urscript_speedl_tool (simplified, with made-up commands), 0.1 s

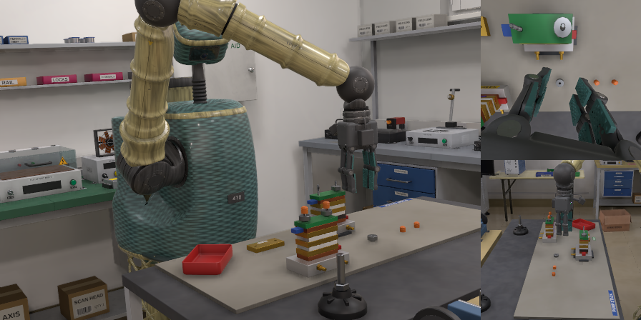R 266 266 1299, 1 100 0, 96 -1 29, 42. Camera 410, -1 15 99, 100 6 0

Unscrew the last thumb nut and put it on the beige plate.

speedl(in_tool([0.090, -0.052, -0.066, -0.04, -0.06, 2.11]), a=5)
rq_move(158)
